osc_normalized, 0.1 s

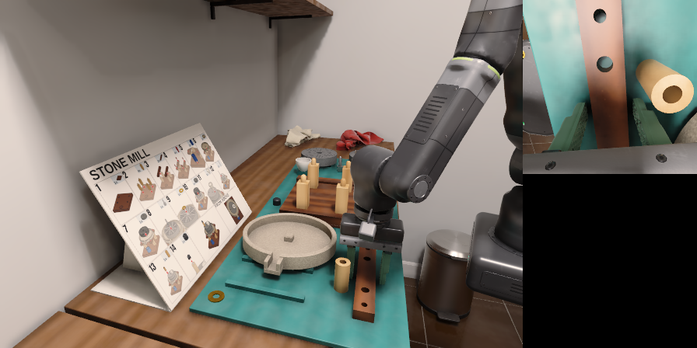R 342 283 830, 0 0 -100, 97 25 0, 50. Camera 206 862 1258, 52 -78 -35, -84 -55 -2

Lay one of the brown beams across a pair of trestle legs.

[-0.004, -0.003, -0.003, 0.000, 0.000, 0.000, 0.81]
